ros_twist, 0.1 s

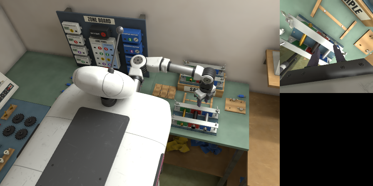R 593 -322 974, 0 0 -100, 75 -66 0, 44. Base. Camera -246 -286 2034, 60 24 -76, 29 -95 -8

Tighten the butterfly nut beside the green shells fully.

twist: {linear: {x: 0.005, y: 0.074, z: 0.007}, angular: {x: 0.02, y: 0.02, z: 1.60}}
gripper: {position: 0.044}
cmd_vel: {linear: {x: 0.000, y: 0.000}, angular: {z: 0.00}}
